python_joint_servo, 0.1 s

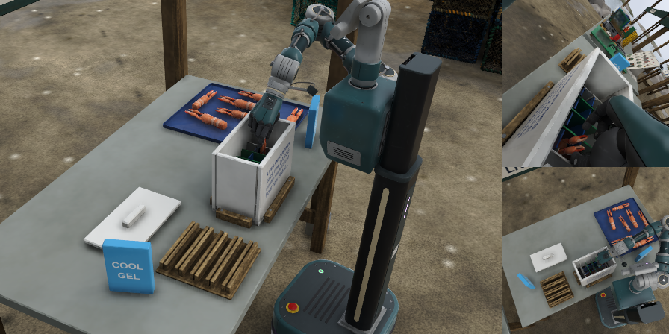R joints 105 29 -95 135 88 -46 8, 293 108 171, 14 4 -99, -17 99 1, 22, tips 15 21 124, 15 73 126, 6 43 74, -10 40 66, -21 39 59. Torso joints 553. Base. Camera -419 1312 1063, 43 -69 -58, -83 -55 4
arm.servo_j([1.837, 0.500, -1.657, 2.349, 1.538, -0.799, 0.141])
arm.gripper.move(0.022)
arm.move_thumb(0.015, 0.021, 0.124)
arm.move_index(0.015, 0.073, 0.126)
arm.move_middle(0.006, 0.043, 0.074)
arm.move_ring(-0.010, 0.040, 0.066)
arm.move_little(-0.021, 0.039, 0.059)
torso.move(0.553)
base.move(0.000, 0.000, 0.000)

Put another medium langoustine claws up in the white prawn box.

arm.servo_j([1.859, 0.506, -1.626, 2.342, 1.593, -0.816, 0.122])
arm.move_middle(0.006, 0.043, 0.073)
arm.move_little(-0.021, 0.039, 0.060)
